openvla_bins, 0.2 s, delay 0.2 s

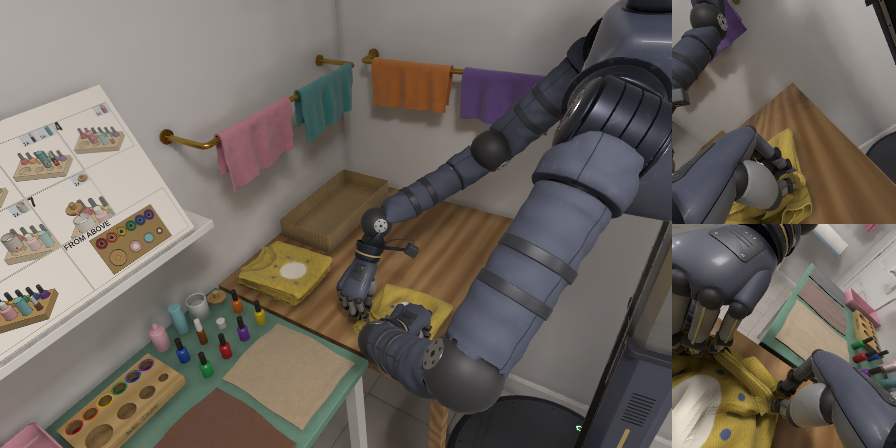R 67 212 1118, 12 78 62, -58 56 -59, 0, tips 17 39 125, 22 54 127, 8 52 125, -13 47 122, -28 49 109. L 192 253 1041, 26 59 76, -50 76 -42, 0, tips 15 -36 124, 22 -50 126, 4 -50 126, -13 -47 122, -28 -49 109. Base. Camera 858, -8 -81 -58

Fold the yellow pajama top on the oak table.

126 130 125 125 126 131 7 124 94 143 130 152 135 128 145 133 128 140 128 127 140 128 125 129 125 121 125 132 9 125 159 142 130 103 136 127 109 133 128 118 128 127 117 128 128 128 128
